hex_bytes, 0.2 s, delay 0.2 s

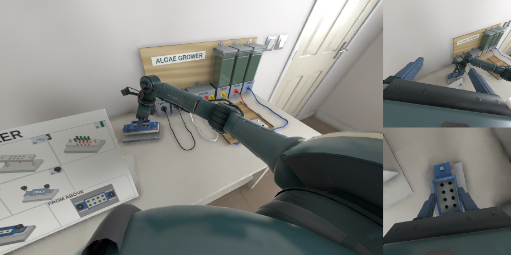R -244 400 450, -43 90 -6, -14 0 99, 55. L -325 -32 186, 5 35 94, 95 26 -15, 110. Base. Head -26 43. Camera 1328, 0 69 73, 100 0 0

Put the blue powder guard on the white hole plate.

7FF7FF80B8008008008B4800800800800800800000800800800800800
